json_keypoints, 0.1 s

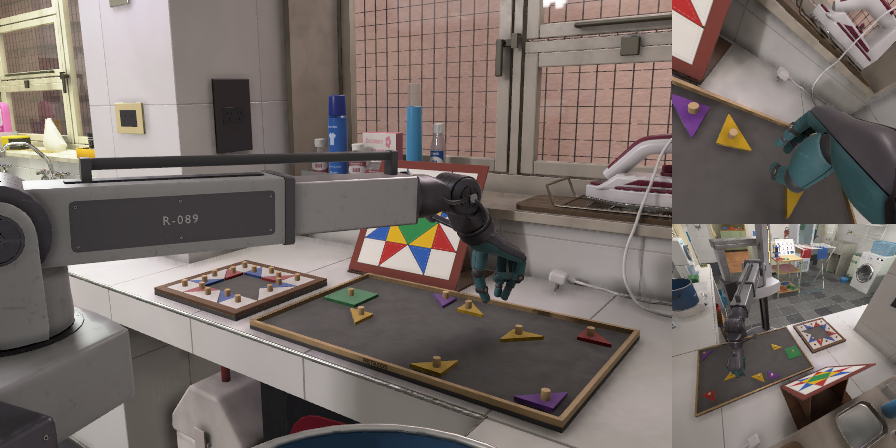R 697 -442 933, 0 1 -100, 82 -57 -1, 22, tips 15 29 122, 23 66 123, 6 66 123, -9 32 78, -18 32 70. Base. Camera -388 -659 1307, 87 44 -21, 44 -90 -3
{"arm": {"points": [697.2, -443.1, 1053.1, 679.6, -430.1, 933.3, 714.2, -454.3, 933.0], "thumb": [14.6, 28.9, 122.2], "index": [23.5, 66.2, 123.2], "middle": [6.0, 66.2, 123.1], "ring": [-8.6, 31.6, 78.2], "little": [-18.4, 32.1, 70.2]}, "base": [0.0, 0.0, 0.000]}

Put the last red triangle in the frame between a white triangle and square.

{"arm": {"points": [693.9, -494.4, 1054.1, 676.8, -482.4, 934.1, 710.6, -507.5, 934.2], "thumb": [14.8, 28.5, 122.1], "middle": [6.0, 66.6, 123.1], "ring": [-8.6, 31.5, 77.9], "little": [-18.1, 32.3, 70.7]}}
